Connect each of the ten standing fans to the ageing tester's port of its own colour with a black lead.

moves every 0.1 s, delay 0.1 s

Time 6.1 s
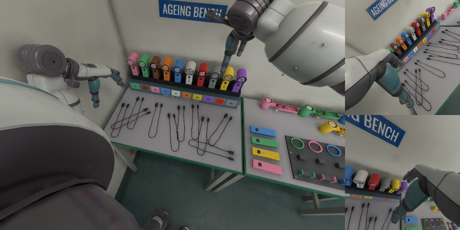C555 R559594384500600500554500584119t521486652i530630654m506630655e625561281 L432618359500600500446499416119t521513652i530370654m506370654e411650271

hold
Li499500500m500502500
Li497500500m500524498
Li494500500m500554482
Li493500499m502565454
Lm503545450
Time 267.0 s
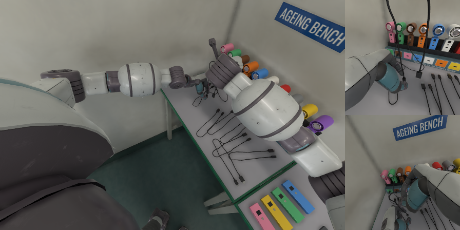C555 R553611393478571567595500531000t524549633i528565636m509556578e613606267 L549662398549585482457506410011t521464654i523420655m509446593e403597347

L495501494
L497500496
hold
hold
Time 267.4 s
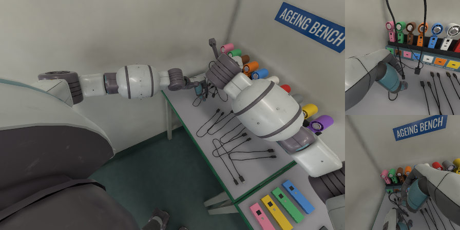C555 R553611393478571567595500531000t524549633i528565636m509556578e613606267 L547663396549585482457506410011t521464654i523420655m509446593e401597346

hold
L501500501499500500500t500495500i500503500
L502501502498500500500t500494500i500504500
L502501503498499499500t500494500i500505500
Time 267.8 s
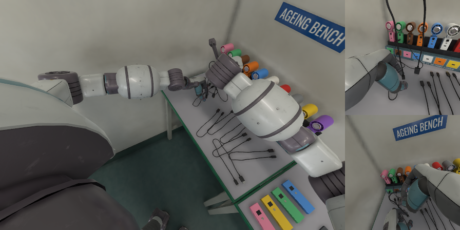C555 R553611393478571567595500531000t524549633i528565636m509556578e613606267 L547663396550585481457505410008t521462654i523421655m509446593e402597347

L502501504498499499500t500494500i501505500
L502500504t500495500i501505500
L502500504499500500500t500495500i501505500
L502500502499500500500t500495500i500505500
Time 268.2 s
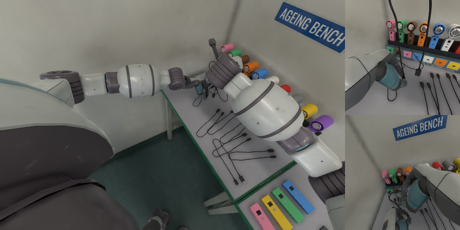C555 R553611393478571567595500531000t524549633i528565636m509556578e613606267 L548663398550584480458503409000t522455654i524427655m509446593e403597347

Lt500494500i500505500
Lt501494498i501505498m500500499
Lt501489495i502511495m500500496
Lt502484493i503516493
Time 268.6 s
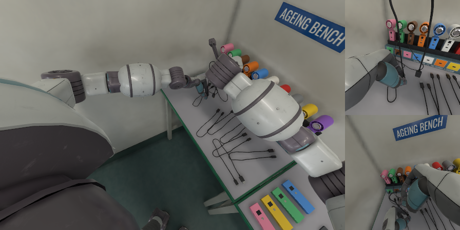C555 R553611393478571567595500531000t524549633i528565636m509556578e613606267 L549663398550584479458502409000t522452654i524429655m509446592e403597348

Lm500500496
R501501499 L500500501m500500496
R504505498500499500500 L499497505504504503500m500500496e502490507
R508511496500498500500 L500494510508509507500i502515495m500500496
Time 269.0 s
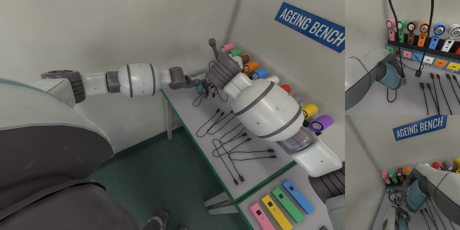C555 R554612393478571567595500531000t524549633i528565636m509556578e614606266 L549663398550584479458503409000t522452653i525430654m509446586e404596348

R513517495500497500500 L500489515513515511500
R515521494500495500500e514504479 L501489518516519513500m500500496
R517523495500495500500e515502477 L500486522520522515500
R517523497500495500500e514502478 L501485523521524517500m500499497
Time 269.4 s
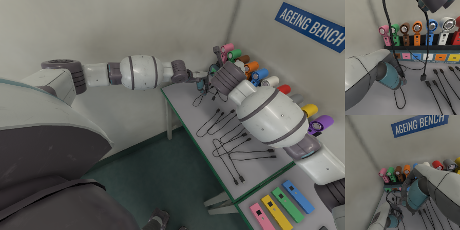C555 R559619391475571566593499536000t524549633i528565636m509556578e619608259 L548660405533594488438511422000t522452653i524430655m509446582e408586356

R516525498500495501500e512503479 L501486523522525518500
R516527500500494501500e512503481 L501488522522525519500
R516525503500494500500e510502484 L500488522523525519500
R516523505500494500500e508500487 L501487522523526518500
